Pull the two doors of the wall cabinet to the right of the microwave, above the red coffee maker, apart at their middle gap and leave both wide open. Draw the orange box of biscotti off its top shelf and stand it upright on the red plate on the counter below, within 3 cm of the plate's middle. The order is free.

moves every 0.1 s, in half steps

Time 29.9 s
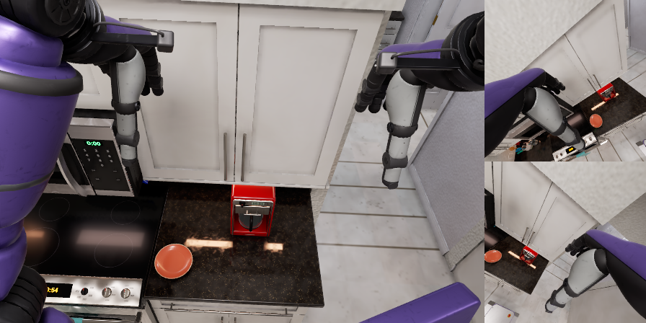C547 R567606369500600500503500600168t526482716i537682718m507683719r478684713l451681680e641616289 L453607379500600500497500400168t526519716i537318718m507317719r478316713l451319680e412631287

R501500496t500501500i500499500m500499500r500499500 L501500496t500499500i500501500m500501500r500501500l500501500
R495510503501502504500t500509501i500491501m500491500r500491500l500494504 L504510501502498498500t500491501i500509501m500509500r500509500l500506504
R486528511504504507500t500512501i500485501m500488500r500488500l500491505 L512526508503496493500t500488501i500514501m500512500r500512500l500508504
R477550526505508513500t500515501i500487500m500488500r500488500l500494503 L518546516505492487500t500485501i500513500m500512500r500512500
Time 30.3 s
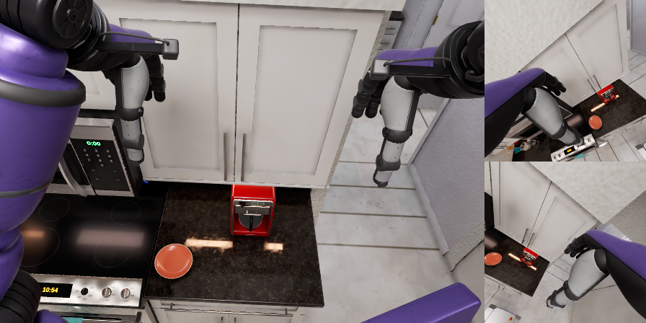C547 R564611371497600502506498600152t526493717i537669720m507673719r478673713l451674684e645616289 L455611381503600502499502400152t527507717i537331720m507328719r478327713l451327684e409633286

R469568544507510521500t500513500i500489500m500488500r500488500l501496502 L523564528510486479500t500487500i500511500m500512500r500512500
R470578558508510525500t500513500i500488500m500488500r500488500l501494503 L523574538511484477500t500487500i500512500m500512500r500512500l500501501
R474580565508512527500t500512500i500488500m500488500r500488500e576530575 L522576544513484475500t500488500i500512500m500512500r500512500l500501501
R478576566509512529500t500513500i500489500m500488500r500488500l500494503e577540595 L523574546512484473500t500487500i500512500m500512500r500512500l501504502
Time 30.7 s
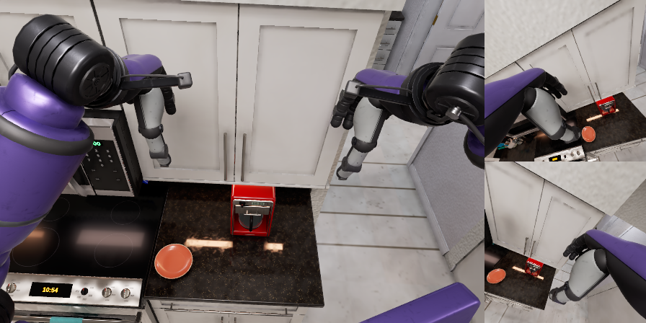C547 R557627385481598509515494599120t526510718i537653719m507657719r478657713l452667687e661618295 L461627391517598512513510401119t527490718i537346719m507343719r478343713l451328685e394643284

R482576568511510530500t500511500i500488500m500488500r500488500l500492503e575546598 L523572546512484473500t500489500i500512500m500512500r500512500l501509504
R484578565511510530500t500510500i500488500m500488500r500488500l500490504 L520572545513484475500t500490500i500512500m500512500r500512500l500510504
R481580562511510530500t500510500i500488500m500488500r500488500l500488502 L520574543513484475500t500491500i500512500m500512500r500512500l500510504e457556528
R478582558512512528500t500509500i500488500m500488500r500488500l500489500 L520574543513484475500t500491500i500512500m500512500r500512500l500509503e460554530
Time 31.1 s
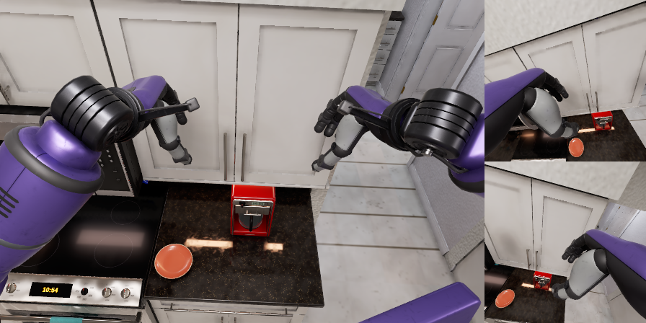C547 R552644401462590519524490596090t526524718i537638719m507641719r478641713l452651692e676625306 L466642402531592524527516405090t527477718i537362719m507359719r478359713l452341690e382656284

R478584556514512527500t500509500i500488500m500488500r500488500l500490499 L520576545513484475500t500491500i500512500m500512500r500512500l500513501e465550528
R476586557514512527500t500509500i500488500m500488500r500488500l499490500 L518578545513484475500t500491500i500512500m500512500r500512500l500513500e471546527
R475588555514512526500t500509500i500488500m500488500r500488500l499488500 L518578545511484475500t500491500i500512500m500512500r500512500l500510499e476544528
R474588555512514526500t500509500i500495500m500489500r500489500l500488500 L518576545511484477500t500491500i500505500m500511500r500511500l500512500e480540529
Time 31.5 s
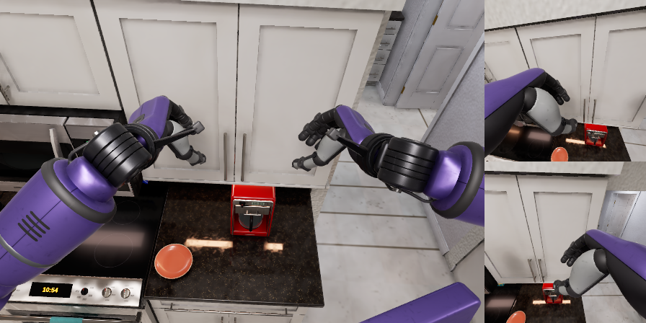C547 R545662414447579532535485593062t526535718i537622720m507625719r478625713l451635691e684629310 L471659414543582537542518411063t527466718i537378720m507375719r478375713l452358691e373667285

R469586554512514524500t500509500i500496500m500495500r500495500l500489500 L516578545511484477500t500491500i500505500m500505500r500505500l500513500e483536533
R465586553511516522500t500499500m500500499r500497500l500490500 L514580546511486475500t500497500i500501500m499500500r500503500l500513500
R460586552509516523500t500505499i500494499m500498499 L513580548509486475500t500496499i500506499m500502499l500511500
R456588551509518523500t500503500i500499500m500498500 L511580549507488476500t500498500i500501500m500502500l500503500
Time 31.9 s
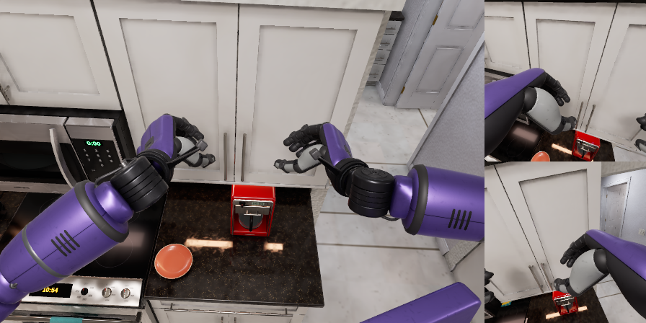C547 R537680427438565544547486587052t527541717i537617719m507620718r478620713l452624691e680630317 L475675426552571548554517418051t527459717i536383719m507380719r478379713l452374691e367676287

R456588549507520521500t500504500 L511578551506488474500t500497500l500503500
R452588544507524523500t499500500i500501500m500501500 L510578551506488474500t500501500m500499500l500502500e498528548
R447590539507526523500t500509499i500495499m500498500 L505578550506486474500t500492498i500504499m500502499e501528551
R447590537510528524500t499500500i501500500m500501500 L501578551504486474500t499498500i500499500m500501500
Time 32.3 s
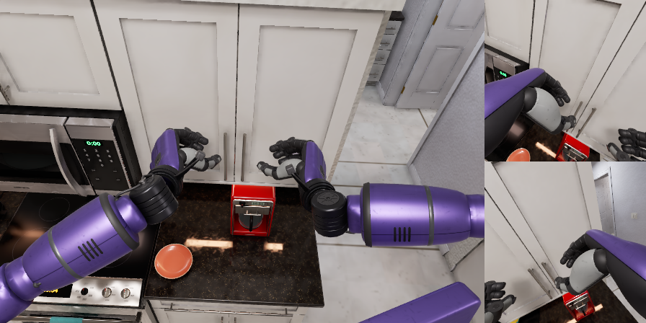C547 R526698438436552557563491578045t526547717i537616719m507619719r478620713l452624691e663634327 L478691438559557557564510424045t527454716i536384719m507381719r478380713l452376691e364685292

R453590537510528524500t501505499i500498500m500499500e382552576 L500576553506488474500t500496500i500502500
R465580537509524523500t500497501i500503501e402558575 L499568549505488476500t500493499i500504499m500502500
R481568533506518519500e440578589 L497556540504490481500t500501501i500499500m500499500
R492550526505512513500t500498501e476590596 L496538530503490487500m500499500
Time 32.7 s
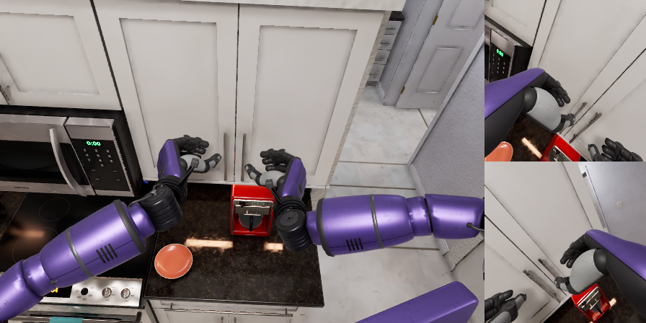C547 R520714447440538570575498566048t526545718i537618720m507619719r478620713l452624691e643643339 L477704449563545563570502429043t526452717i537384719m507381719r478380713l452376691e363691297

R498534519504508509500i500501500e496588589 L499526521502492491500i500496501
R500518510502504508500e502568565 L500514510t500502500
R498506502e504542538
Re503526522
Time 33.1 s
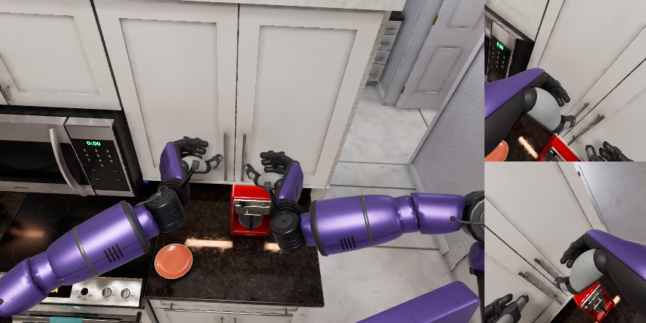C547 R520718450440534572577500564048t526545718i537619720m507619719r478620713l452624691e643653350 L477707452563542565572500431048t526455718i537381719m507381719r478380713l452376691e363692300

R501496494500500500500
hold
hold
hold
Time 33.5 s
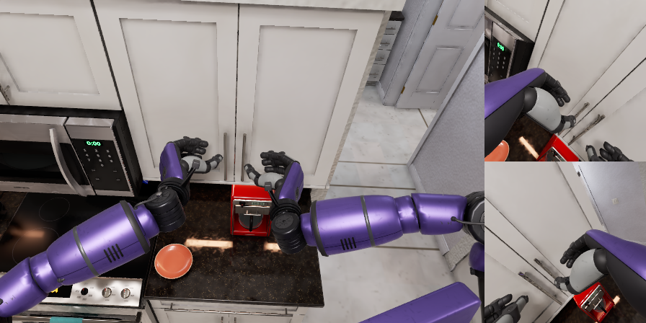C547 R520717450440534573577500563048t526545718i537619720m507619719r478620713l452624691e643653350 L477707452562543565572501431048t526455718i537381719m507381719r478380713l452376691e364692300

hold
R498496492 L498494492
hold
hold
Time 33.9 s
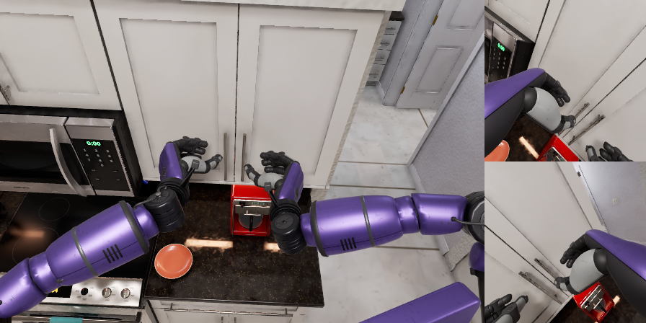C547 R520717450440534573577500563048t526545718i537619720m507619719r478620713l452624691e643653349 L477707452562543565572500431048t526455718i537381719m507381719r478380713l452376691e364692300

hold
R496500501t500502500i500498500r500499500l500499500 L502500502t500499500i500501500r500501500l500501500
R487508513t500506500i500494500m500496501r500495500l500495500e495550540 L513508513t500495500i500505500m500505500r500505500l500505500
R474516530i500494500e490580564 L529520526i500505500
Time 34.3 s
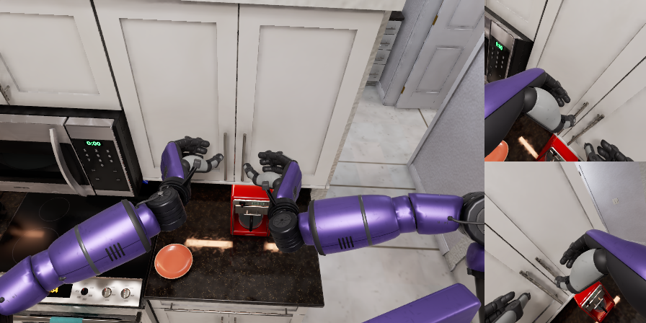C547 R518718451441535573577500563041t526549718i537615720m507617720r478617713l451620691e642655351 L479708453563543565572500431042t526452718i537384720m507384719r478383713l451379691e364691301

R464526547t500505500i500494500m500495500r500495500l500495500e482602576 L542530542t500496500i500505500m500505500r500505500l500505500
R461528556502500502500t500505500i500494500m500494500r500495500l500495500e480614576 L546532549t500496500i500505500m500505500r500505500l500505500
R467524544t500505500i500494500m500494500r500495500l500495500e484608567 L539528538t500496500i500505500r500505500l500505500
R475514526t500505500i500494500m500495500r500495500l501495500e492592553 L527516521502500498500t500496500i500506500m500505500r500505500l501505500
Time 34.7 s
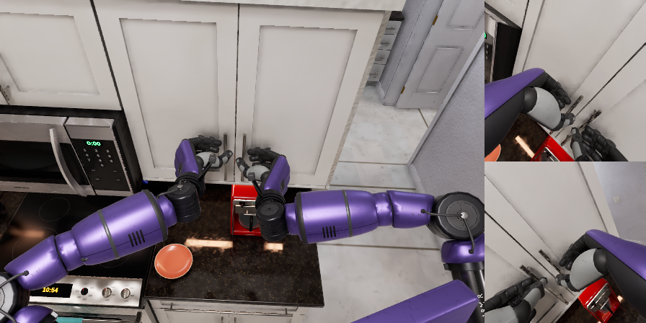C547 R510724463441536573578500563027t527555718i537607720m507610720r478611713l451614691e638673363 L487715464563543565572500431031t526447718i536391720m507389719r478389713l451386691e371686312

R482504510t500505500i500494500m500494500r500495500l501495500e497574540 L518504506t500496500i500506500m500505500r500505500l501505500
R488502503t500505500i500493500m500494500r500495500l500495500e499560531 L511502502t500496500i500505500m500505500r500505500l500505500
Rt500505500i500493500m500494500r500495500l500495500e501540520 Lt500496500i500506500m500505500r500505500l500505500
Rt500505500i500498500m500494500r500495500l500495500 Lt500496500i500506500m500505500r500505500l500505500
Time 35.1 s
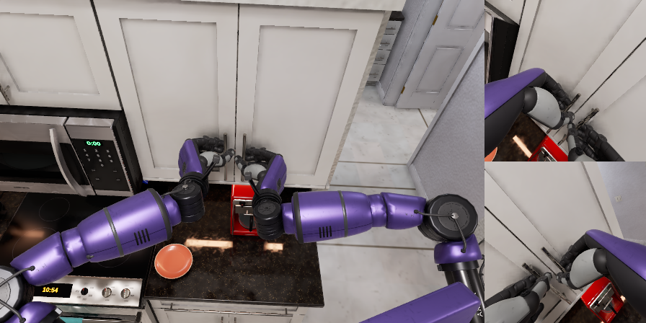C547 R508725464441535573578500563013t527561718i537599720m507602720r478604713l452607691e637681368 L490716465563542565572500431019t527442718i536398720m507396719r478396713l452392691e374685315

Rt499505500m500494500r500495500l500495500 Lt500496500i500506500m500505500r500505500l500505500
R499496494t499505500m500494500r500495500l500495500 Lt500496500i500506500m500505500r500505500l500505500
Rt500505499m500499499r500495500l500495500 Lt499496500i500506500m500505500r500505500l500505500
Rt501505498i500495499m500496498r500493500l500493500 Lt499496500i500501499m500505500r500505500l500505500
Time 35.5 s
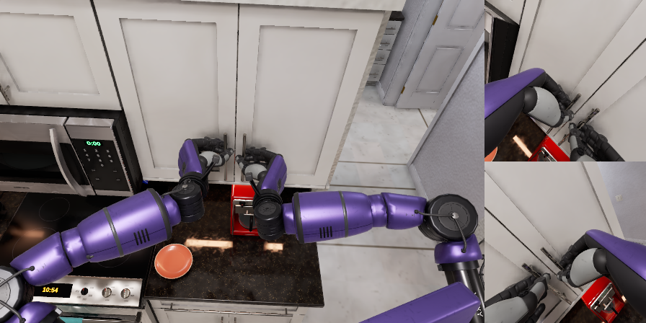C547 R508725464440534573577500563009t526565718i537600720m507600721r478597713l452601691e638681368 L489716465563542565572500431009t526437718i537403721m507402720r478402713l452399691e373685315

Rt502514495i499490497m500493496 L502498498t500495500m500500499r500505500l500505500
Rt502523492i499486495m500490496 Lt501495499i500506498m500501499r500507500l500507500
R501496487500498500500t503525491i499487495m501490496e503510505 L501496487500502500500t502486495i499512497m500504498
R503496479500496500500i499487495r500499500e508498500 L498496480500504500500t502477492i499517495m500508497
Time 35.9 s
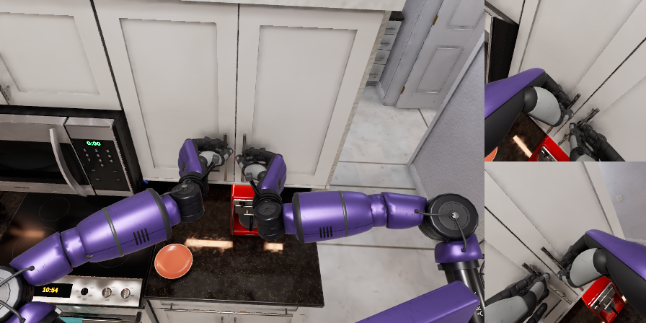C547 R508725464440534572577500564005t527568717i537597719m507600720r478593713l452596691e638681368 L489716465563542565571500430006t527434717i537403720m507401719r478410713l452407691e373685315

R506496464500490500500m501489495e529498502 L492496465500510500500t502476491i499518494m501509497
R510496444500484500500e548502505 L488496447500516500500i498520493m501510496r500501500
R518496424498478500500 L479496425500522500500
R522496415498474500500 L471498416500526500500
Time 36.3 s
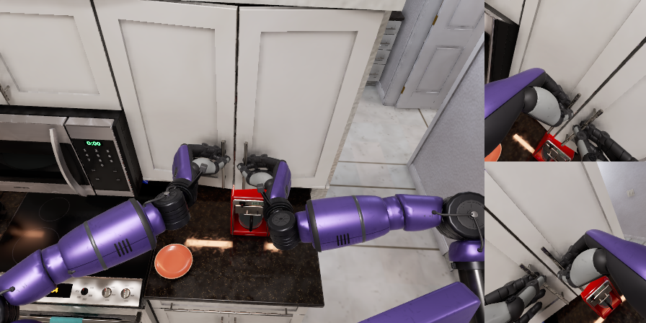C547 R510725452431534564568499573005t527568717i537597719m507600720r478592713l452596691e647677366 L487716453571543556562500422004t527434717i536404721m507403719r478411713l452407691e366692306

R530496413498470500500 L465498416500532500500t502476492i499519493m500508497
R535498412498466500500 L460498415500534498500
R540498415498466500500e627516492 L455498418500534498500
R542498421498468500500e620518487 L454498424500530498500
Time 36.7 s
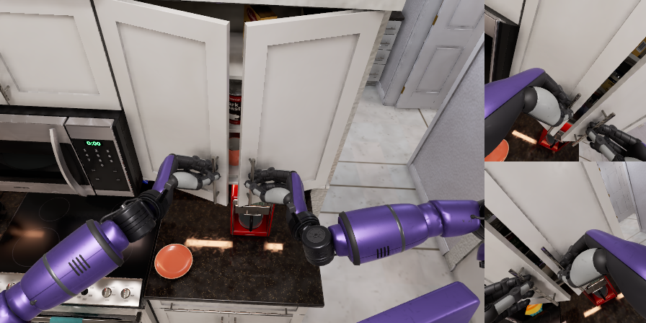C547 R516725433418534547550499587005t526568717i537597719m507600720r478592713l452596691e669676364 L479716435582543538543500409004t527434717i538404721m507403719r478411713l452407691e354712286

R545498426498470500500e615524484 L454498431500528498500
R548498432498470500500 L451498435500528500500
R552498431498470500500 L447498436500530500500
R560498429498468500500 L440498434500530498500
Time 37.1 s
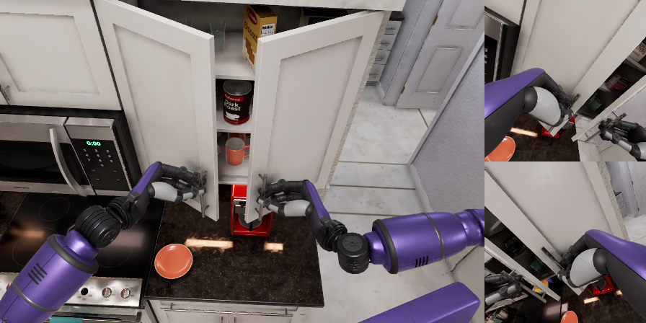C547 R526725418410534529530499595005t527568717i537597719m507600720r478592713l452596691e693678359 L469716421588543522524500403004t527434717i538404721m507403719r478411713l452407691e350733275

R568498427500464500500e640540450 L431498431500530498500
R574498430500464500500e642542437 L423498433500530500500
R579498433498464498500e638546430 L420498438500532500500
R584498438498464498500e627538418 L415498443500534498500
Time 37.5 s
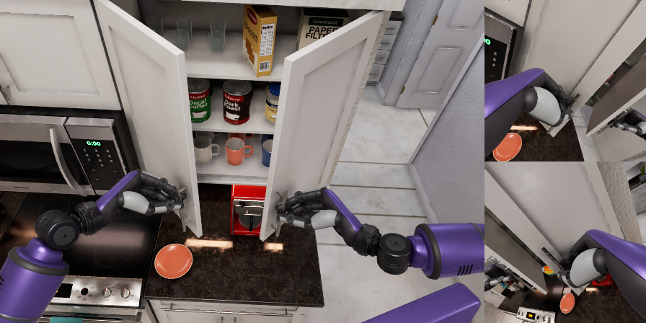C547 R541725403406535505506499600005t527568717i537597719m507600720r478592713l452596691e721685346 L453716406590543504504501400004t527434717i538404721m507402720r478411713l452407691e350749268

R588500443498462500500e614520407 L412498446498534498500
R584500452498466500500 L416498453498530500500
R574500463498472500500 L429496465500526500500
R563500471500476498500 L439496473498522500500
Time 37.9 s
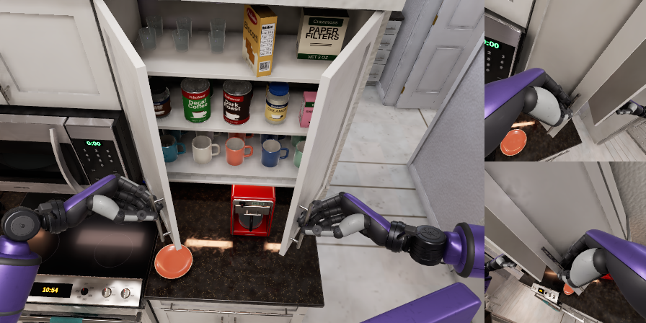C547 R558725393407534483482499598005t527568717i537597719m507600720r478592713l452596691e742687327 L436716397590542487485501401004t526433717i538404721m507402720r478411713l452407691e350752267

R558498475500478498500 L441496476498522500500
R561496478500480498500e489422443 L440496479500522502500
R563498480500478498500t501523492e482424455 L436496480500520502500t502478492i498520492m501510496
R567498481499476496500e476432466 L432496482498520500500
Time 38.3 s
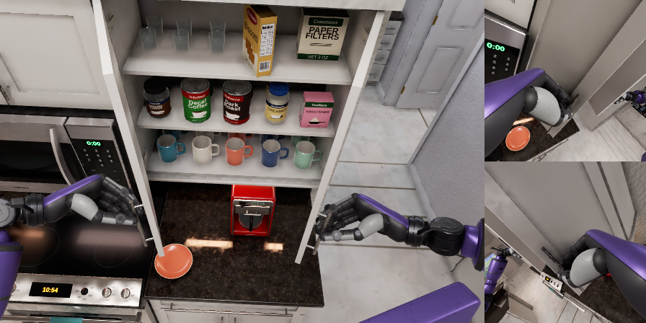C547 R569725388410533471468499595005t527568717i537597719m507600720r478592713l452596691e746677312 L424716394587542476473501404004t526433717i538404721m507402720r478411713l452407691e350746270

R580496484499472496500 L419498486498524500500
R593496485499468496500 L409498488498528500500
R592498491499468496500 L412496493500526502500e514368573
R579498495499470496500 L429496495500522502500e520380580
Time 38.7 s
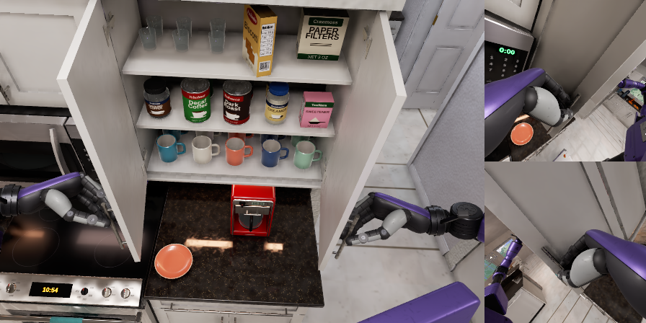C547 R590725385419533451448499585005t526568717i537597719m507599720r478592713l452596691e747671303 L404716391581542460455501411004t526433717i538404721m507402720r478411713l452407691e350731276

R555498498499478496500 L450496497498518502500e522408579
R534498498500484498500 L467496497498512502500e519436576
R522498497500488498500 L478496495498510502500e519456567
R518498498500492498500 L484498493e516466560
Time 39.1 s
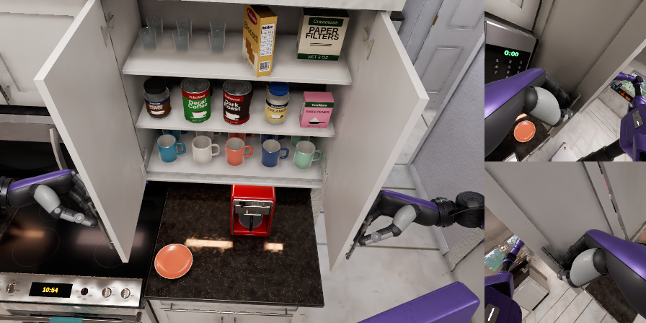C547 R598725385425534443439500580005t526568717i537597719m507600720r478592713l452596691e746670305 L396716392577543453448501415004t526433717i538404721m507402720r478411713l452407691e352722284

R512498497 L492498494498504500500e515468548
R507498494500498500500 Le512474544
hold
R499498496
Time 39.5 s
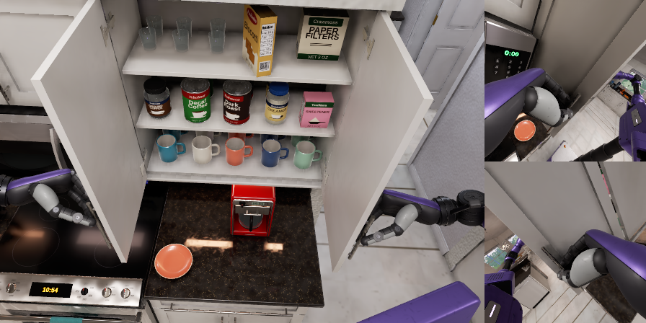C547 R599725385426534442438499579005t526568717i537597719m507600720r478592713l452596691e746670305 L395716392577543452447500415004t526433717i538404721m507402720r478411713l452407691e352722287

hold
hold
hold
R503498493
hold
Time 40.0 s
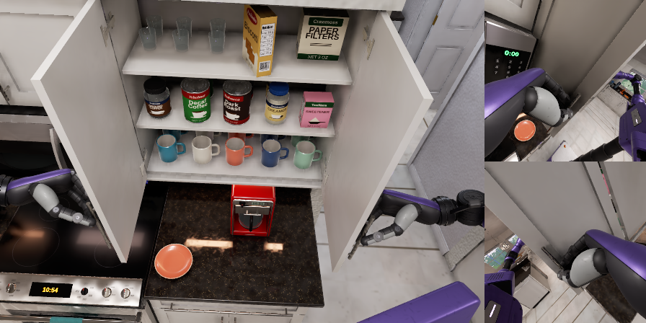C547 R599725385426534442438499579005t526568717i537597719m507600720r478592713l452596691e746670305 L395716392577543452447500415004t526433717i538404721m507402720r478411713l452407691e352722287

hold
hold
Rt502520493i499488496 L500496492t503481494i497519493m501510495
R503496495500498500500t501509497i500495498m500495498 L496496493t501491497i499509497m500504498
R508494500t500499500i500501500m500501500 L491492496500494500500t500501500i501500500m500499500
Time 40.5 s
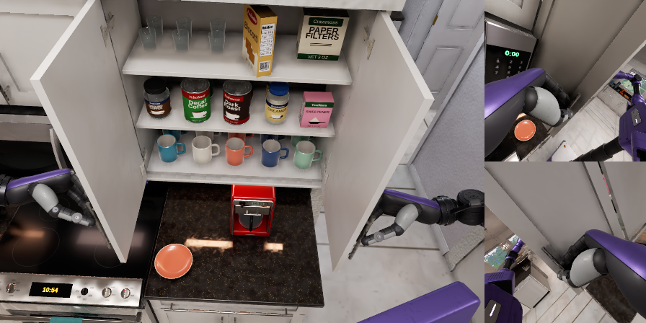C547 R599725385426535442438499578006t526567717i537597719m507600720r478592713l452596691e746670305 L394716392577543452447500415005t526434717i538403721m507401720r478411713l452407691e353721287

R513492505498496500500t500498500i500502500m500502500r500502500l500502500 L484488500500490500500t500502500i501499500m500499500r500498500l500498500
R526486515498492500500t500498500i500503500m500503500r500504500l500504500 L464476506500480498500t500502500i500497500m500497500r500496500l500496500
R538482524500490500500t500498500i500504500m500504500r500505500l500505500 L448468508500470498500t501503500i500496500m500496500r500495500l500495500
R547482526500488500500t500493500i500507500m500506500r500512500l500510500 L440458481502464498500t501508500i500487500m500492500r500489499l500491500
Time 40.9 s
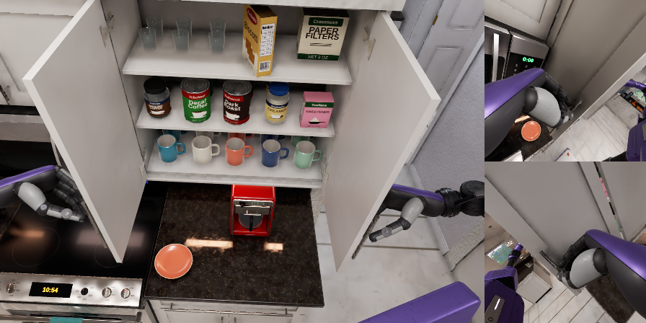C547 R606722389430534438434500575014t526563717i537602719m507604720r478597713l452601691e744670308 L386711395584542466463500407014t526438717i538399721m507397720r478406713l452402691e352724283

R550484520500488500500r500512500l500511500 L444450441505464497500t501507500i499490499r500489499l500490500
R548486512500488500500 L452442416511466495500t500503500i499496498m500497499r500488500l500489500
R540488503500492500500m500500499l500504500 L468434411515468495500t500500501r500493501l500492500
R533494503500494500500 L481430414518470496500
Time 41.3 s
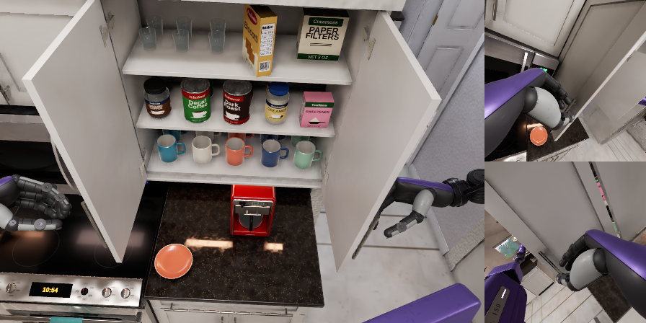C547 R615720391434535433428500570024t526557717i537607719m507607719r478608713l452611691e743671311 L377699380591542495491508401024t526443718i537392719m507393719r478393713l452389691e350745267

R527498502500494500500 L494426419520470498500i499501500e506564462
R521498501 L505420423524470499500e507552468
R511498495 L517418429529470500500e509548475
R505498495 L524418435533472499500e511548483
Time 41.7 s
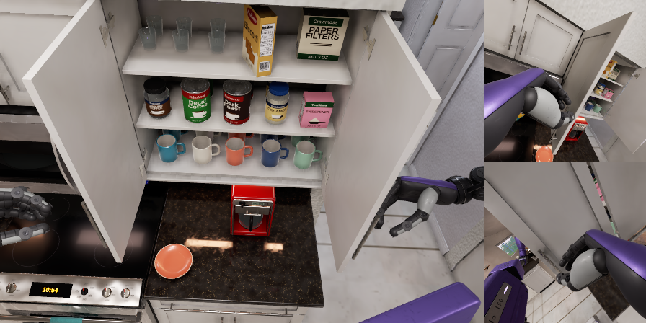C547 R619720392436535431427500568024t526557717i537607719m507607719r478608713l452612691e743672312 L378682368587541529519527406024t526443718i536393719m507393719r478392713l452388691e352763257

L541422448536476498500e513550485
L558426458540480497500e515552486
L574430465542484495500
L587434468544486494500
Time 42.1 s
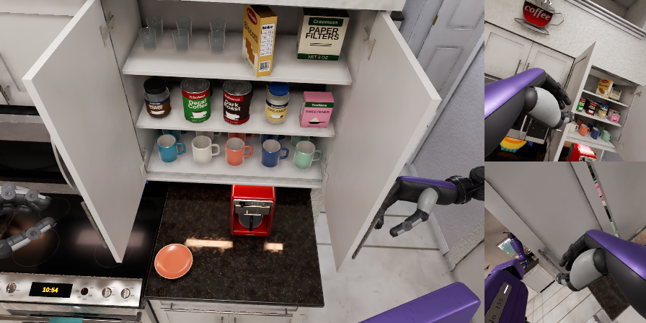C547 R619720392436535431427500568024t526557717i537607719m507607719r478608713l452612691e743672312 L390666361579528555535552422024t526443718i536393719m507393719r478392713l452388691e356777253

L600436471546488494500
L610440477548492493500e520550498
L619444483548496493500e518542496
L627450490547500491500e513530503
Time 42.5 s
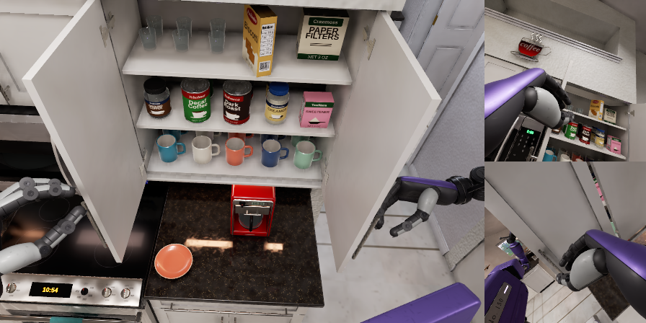C547 R619720392436535431427500568024t526557717i537607719m507607719r478608713l452612691e743672312 L412651359573506568542574448024t526443718i536393719m507393719r478392713l452388691e361788252

L630454495546506494500e504514509
R501498496 L628460504544510496500e495490513
L611470510536512498500e486472518
L587482513526514498500
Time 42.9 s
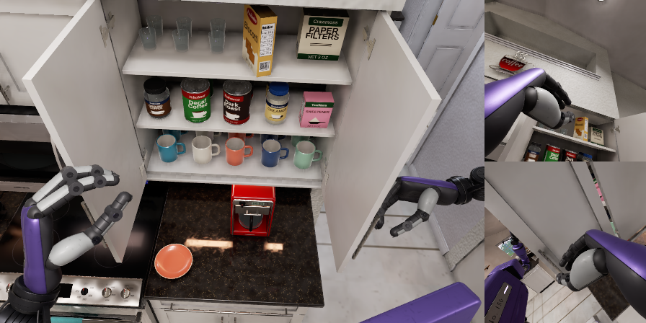C547 R619720392436535431427500568024t526557717i537607719m507607719r478608713l452612691e744672311 L438642361576487563540586470024t526443718i536393719m507393719r478392713l452388691e361789254

L568486518520514498500
L560488519518512498500
L552494523512510499500e489474562
L539498526506508499500e495486567
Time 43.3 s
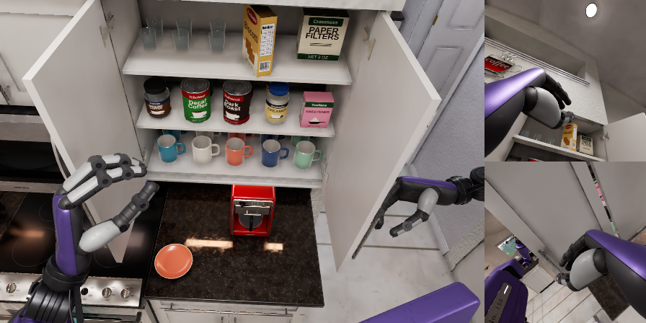C547 R619720392436535432427500568024t526557717i537607719m507607719r478608713l452612691e744672311 L451639365581479555538590478024t526443718i536393719m507393719r478392713l452388691e359784262

L531500528502506500500e501494578
L529500528502506500500
L529500528502506500500
L529500530502506500500
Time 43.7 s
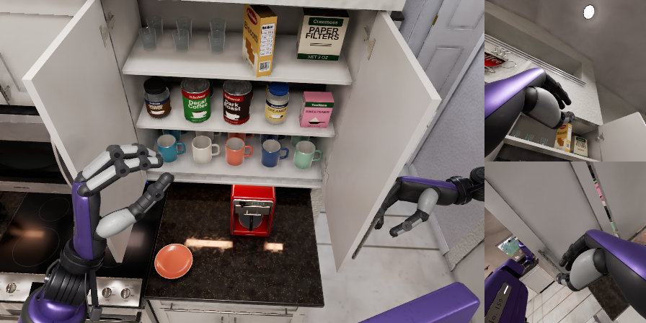C547 R619720392436535432427500568024t526557717i537607719m507607719r478608713l452612691e744672311 L458639372584478550537590478024t526443718i536393719m507393719r478392713l452388691e359784275

L527500531500504498500
L522500532497502495500
L520502532496500493500
L520502534497498495500
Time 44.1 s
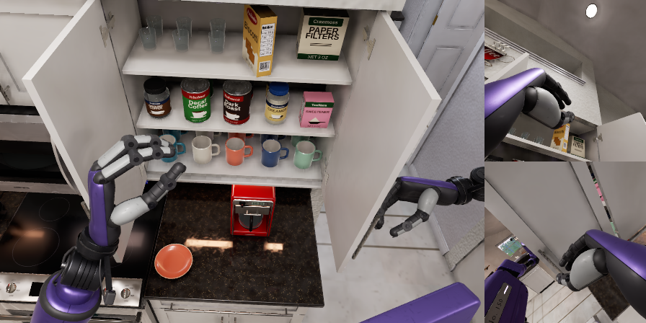C547 R619720392436535432427500568024t526557717i537607719m507607719r478608713l452612691e744672311 L463638379584475548539589477024t526443718i536393719m507393719r478392713l452388691e363787291

L522500534497500495500
L522500532497500495500
L522500534496500493500
L527500545494498491500
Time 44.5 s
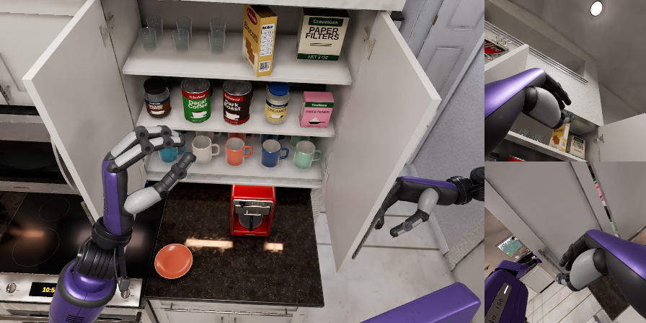C547 R619720392436535432427500568024t526557717i537607719m507607719r478608713l452612691e744672311 L468637387583473548543587475024t526443718i536393719m507393719r478392713l452388691e370791306

L534498558491496488500e587536622
L539496565489496486500e590530619
L546494568486494485500e591518613
L555490578481490480500e599504621
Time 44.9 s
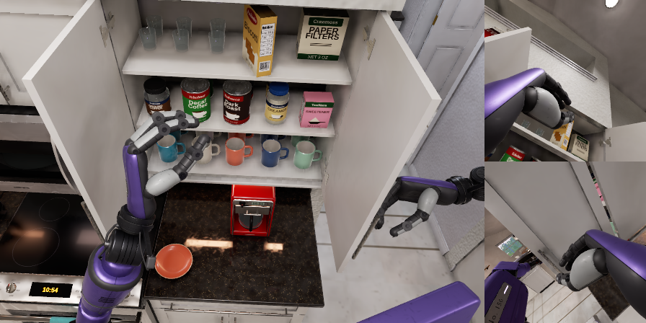C547 R619720392436534431427500568024t526557717i537607719m507607719r478608713l452612691e744672311 L476636402579468553553579469024t526443718i536393719m507393719r478392713l452388691e386796329

L561484587478486474500e604484626
L566482585476484475500e592460615
L566480575476484477500e580444601
L562480566475484479500e585436596
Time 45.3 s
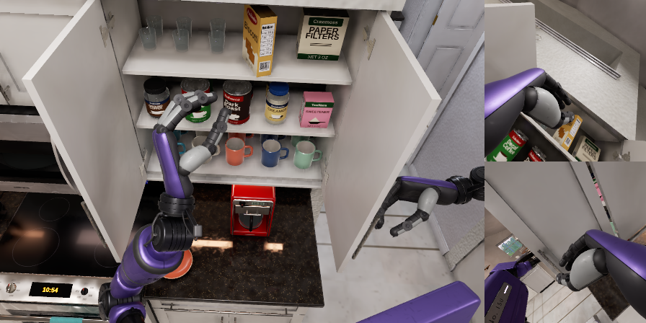C547 R619720392436534431427500568024t526557717i537607719m507607719r478608713l452612691e744672311 L488632420565462566571560465024t526443718i536393719m507393719r478392713l452388691e405788354

L559478562471484480500e609432600
R499496494500500500500 L562476564469484480500e631426600
L567474563465482481500e642416593
R497502505 L495504507498498500500
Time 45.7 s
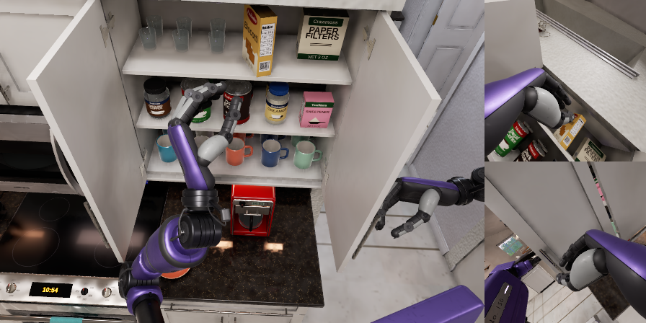C547 R619720391436534431427499568024t526557717i537607719m507607719r478608713l452612691e743672312 L492628424557463574579550464024t526443718i536393719m507393719r478392713l452388691e421778368

L494512528498500500500
R501502504 L503512532
hold
hold
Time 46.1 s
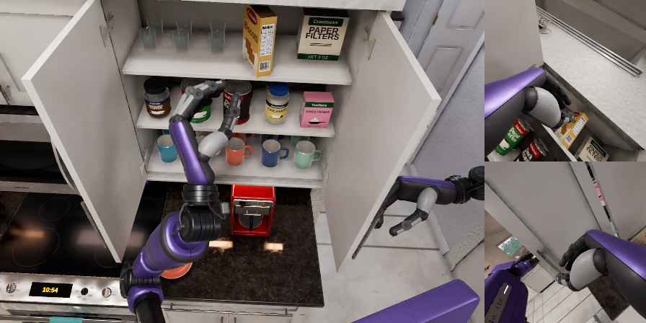C547 R619721393436534431427500568024t526557717i537607719m507607719r478608713l452612691e743672312 L493630429557464574579549463024t526443718i536393719m507393719r478392713l452388691e421779367

L508496488498496500500t500504500i500496500m500496500r500496500l500496500
L516498490498490498500t500513500i500488500m500488500r500488500l500488500
L531498503493486497500t500520500i500480500m500483500r500486500l501483500e556492528
L546496514491482496500t500524500i500478500m500483500r500478500l501479500e572480537
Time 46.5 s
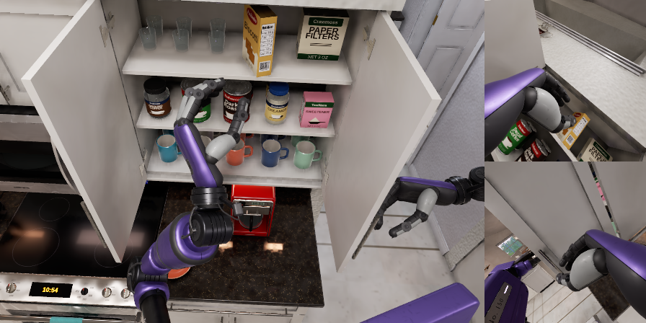C547 R618720392436535431427500568024t526557717i537607719m507607719r478608713l452612691e743672312 L496630429550465579583547469056t526459718i536376719m507378719r478379713l452373691e428777371

L554486521488478491500t500519499i500481500m500481500r500480500l500481500e599464547
L554480523483478487500e616450550
L553476527478478486500t500504500e617436545
L551476534476480485500e592418537
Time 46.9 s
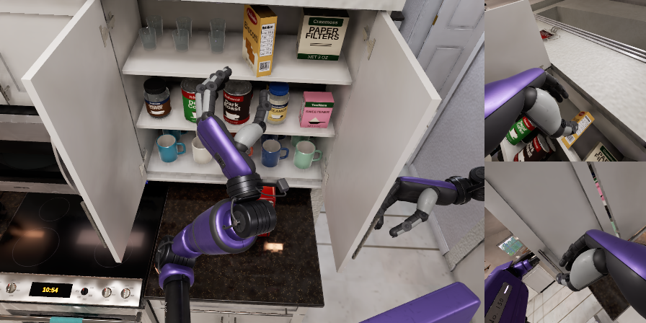C547 R618720392436534431427500568024t526557717i537607719m507607719r478608713l452612691e743672312 L505627436532471590592534479086t526474717i536362719m507362719r478361713l452357691e451764382

L546476541476480485500e565404526
L539472546476482485500e572412519
L535470547476484483500e585422512
L536472549476484483500
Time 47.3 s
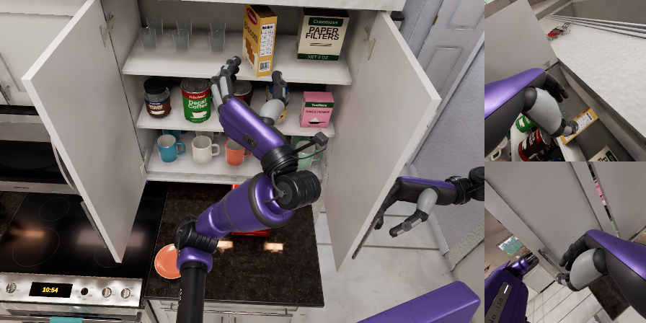C547 R618720392436534431427500568024t526557717i537607719m507607719r478608713l452612691e743672312 L512623448515483597598517488086t526474718i536362719m507362719r478361713l452357691e470742387

L535470554476484483500
L533474562476486483500e583434494
L522476563480490486500e545434492
L512482555488492491500e513450493
